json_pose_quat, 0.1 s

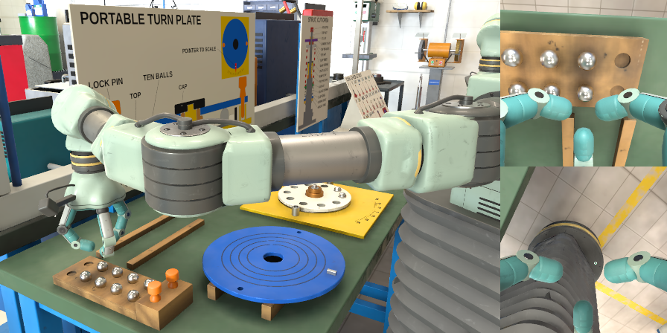R 342 -313 170, 0 0 -100, -83 -56 0, 40, tips 0 -28 133, 24 14 133, -24 13 133. L 405 627 53, 0 -1 -100, 46 89 -1, 24, tips 0 20 132, 17 -10 133, -17 -10 132. Base. Camera -299 743 424, 82 -48 -31, -50 -87 1
{"right": {"position": [0.342, -0.313, 0.170], "rotation": [0.000, -0.883, 0.470, 0.002], "gripper": 0.040, "thumb": [0.000, -0.028, 0.133], "index": [0.024, 0.014, 0.133], "middle": [-0.024, 0.013, 0.133]}, "left": {"position": [0.405, 0.627, 0.053], "rotation": [0.001, 0.239, 0.971, -0.006], "gripper": 0.024, "thumb": [0.000, 0.020, 0.132], "index": [0.017, -0.010, 0.133], "middle": [-0.017, -0.010, 0.132]}, "base": [0.000, 0.000, 0.000]}

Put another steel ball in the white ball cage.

{"right": {"rotation": [0.001, -0.883, 0.470, 0.002], "thumb": [0.000, -0.029, 0.132], "middle": [-0.025, 0.014, 0.133]}, "left": {"position": [0.404, 0.632, 0.051], "rotation": [0.000, 0.238, 0.971, -0.003], "index": [0.018, -0.010, 0.132], "middle": [-0.017, -0.009, 0.132]}}
